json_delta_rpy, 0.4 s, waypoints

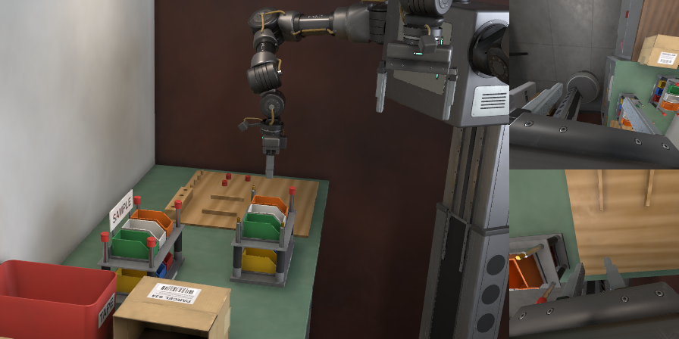R 369 -348 174, 0 0 -100, -38 -93 0, 36. L 400 370 545, 0 0 -100, 76 -65 0, 110. Base. Camera 1140 1410 840, -36 -87 -33, -93 37 4

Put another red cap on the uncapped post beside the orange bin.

{"right": {"position": {"x": 8.2, "y": -140.9, "z": -47.7}, "rotation": {"roll": -0.2, "pitch": 0.0, "yaw": -13.0}}, "left": {"position": {"x": 0.0, "y": -0.2, "z": -0.1}, "rotation": {"roll": 0.1, "pitch": 0.0, "yaw": 0.0}}}
